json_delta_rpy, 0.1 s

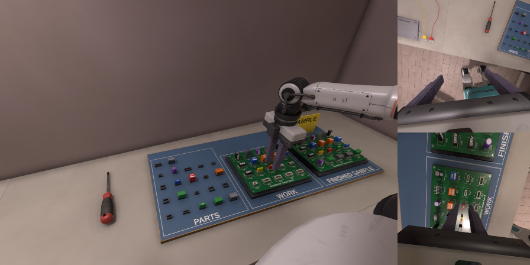R 323 -573 69, 1 -1 -100, -91 41 -1, 30. L 350 130 394, 0 0 -100, 0 -100 0, 128. Base. Head -42 34. Camera 135 -60 525, 61 -56 -57, -68 -74 0

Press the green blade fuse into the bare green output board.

{"right": {"position": {"x": 2.1, "y": 9.5, "z": 6.9}}}
